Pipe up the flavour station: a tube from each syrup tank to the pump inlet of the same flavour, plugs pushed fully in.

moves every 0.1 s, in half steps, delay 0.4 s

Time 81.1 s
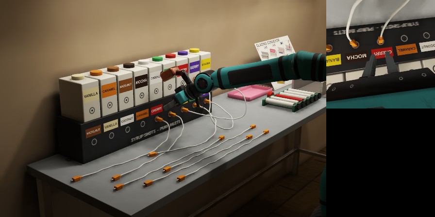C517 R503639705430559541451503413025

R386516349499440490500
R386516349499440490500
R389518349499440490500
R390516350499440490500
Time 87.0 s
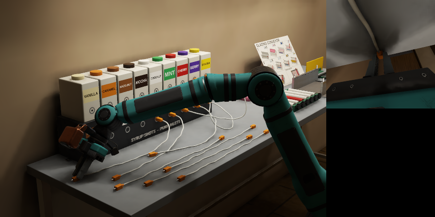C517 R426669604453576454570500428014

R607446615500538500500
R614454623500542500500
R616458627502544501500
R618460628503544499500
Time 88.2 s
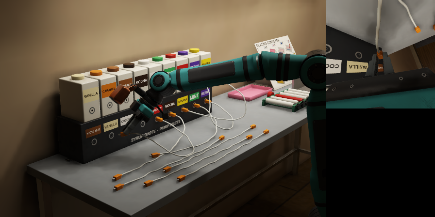C517 R467644650436575483526499403014

R622460630501548498500
R623462631501548498500
R623462631503548499500
R624460629503548499500
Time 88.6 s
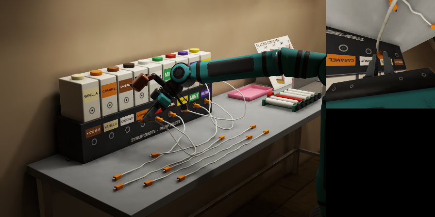C517 R485638671434575499501500400014

R624460629503546499500
R625460627501546498500
R624462629501546498500
R623460628501546498500
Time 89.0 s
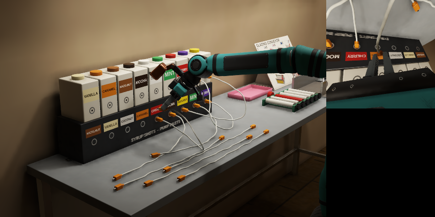C517 R503633691436575515476499403014

R619460630503544499500
R606462630503542499500
R560470624501532498500
R509480613501522498500
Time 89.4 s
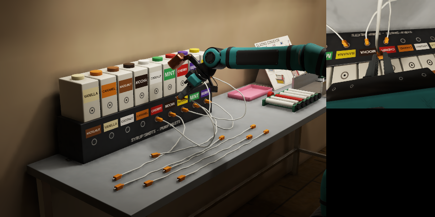C517 R522627711441575530453499411014

R471490591
R459494567
R471496539
hold
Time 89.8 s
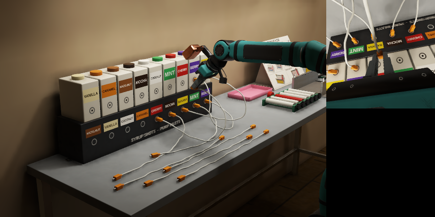C517 R536622730449575541436499423014

hold
hold
hold
hold
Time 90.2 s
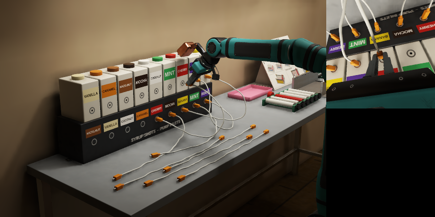C517 R531621741451576543434500425014

hold
R500496496
R499498495
hold
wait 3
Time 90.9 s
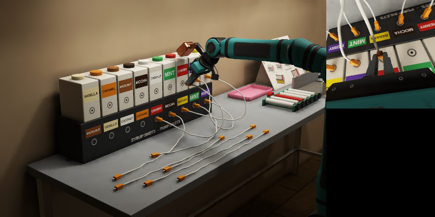C517 R530621741451575543434500425014

R495498504
R488498509
R482498515
R479498516
R480498519
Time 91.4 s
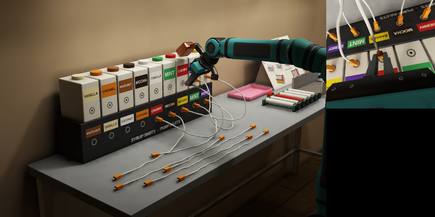C517 R530621741451575543434500425014

R477498519
R477498519
R478498518
hold
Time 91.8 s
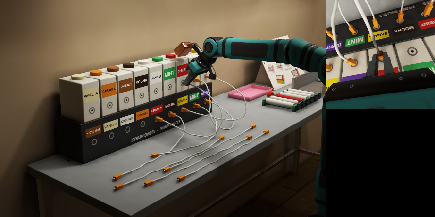C517 R527621743451576543434500425014

hold
hold
R490500510
hold
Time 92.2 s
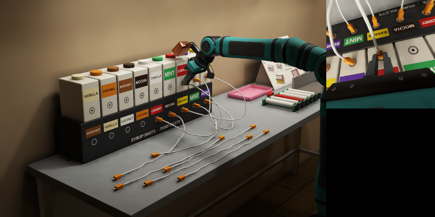C517 R526621745452577542434500425015

hold
R496500502
R505500496
R506500494
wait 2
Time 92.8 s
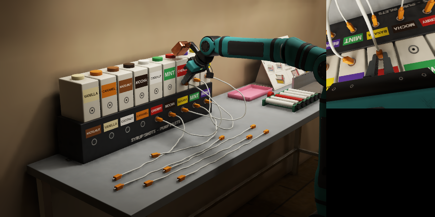C517 R525621745452577542434500425014

hold
R502500497501500498511
R502496497
R509482492
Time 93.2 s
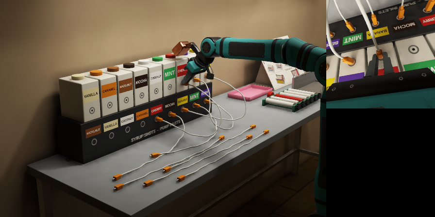C517 R525621745450575544434500425014

R515460481
R523434460498496499500
R522420434500488500500
R500448396500470500500
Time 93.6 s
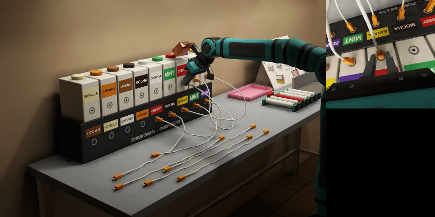C517 R526621745451575544434500425025

R472490364500454500500
R448532346500442500500
R437554337498436499500
R434564333497432501500
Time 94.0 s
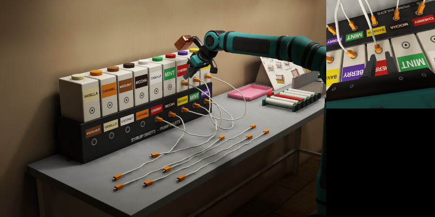C517 R529612739450575542436500423025

R434566330497430501500
R434566330499428502500
R434566330499428502500
R435566331497430501500
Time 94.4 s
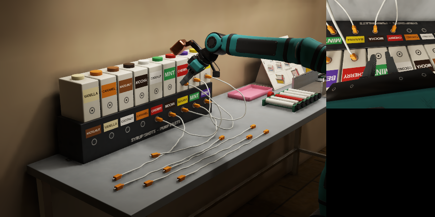C517 R521616716440576526461501408025

R438566331497430501500
R438568331497430501500
R441572337497434501500
R451590368497446501500
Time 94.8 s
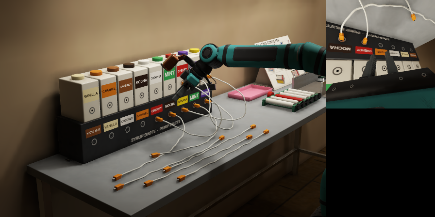C517 R511627690435576503498501400025

R462602405497462501500
R477598443
R487580470
R495552488
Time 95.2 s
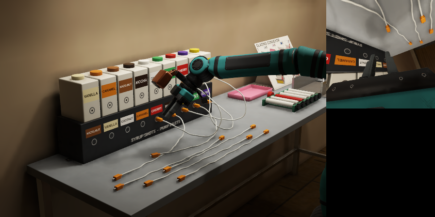C517 R501639662439576477536501407025

R500526496500498500500
hold
hold
hold
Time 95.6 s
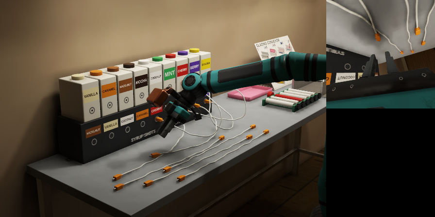C517 R498652655441575471544500410025

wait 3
R502498501
hold
hold
R496514500
R490530497500498500500
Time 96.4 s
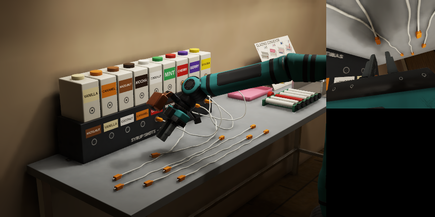C517 R498654655441575471545500411025

R481554494
R476568493
R477568492500498500500
R482558492
R490536494
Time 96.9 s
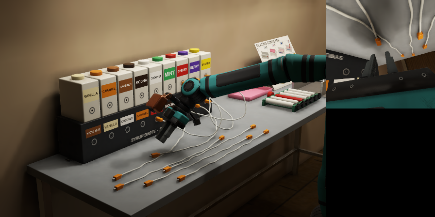C517 R497657655441575471545500411025

hold
hold
hold
R501498498
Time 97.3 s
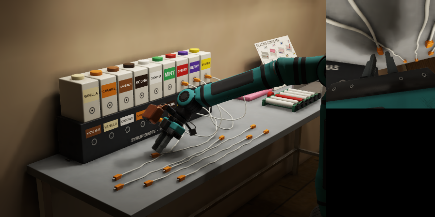C517 R493667654442575470546500411025

hold
R501498498500500500494
hold
R502498501
hold
R502498501500500500495
